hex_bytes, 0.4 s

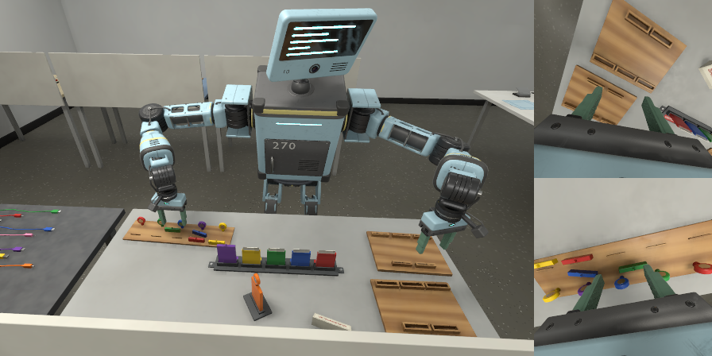R -350 744 822, 0 100 -1, -100 0 9, 70. L 486 620 584, 0 100 0, -98 0 -22, 70. Base. Camera 816, 0 55 83, 100 -1 0

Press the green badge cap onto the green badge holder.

7898D38BE8008008005D48008008008008008005CA800800800
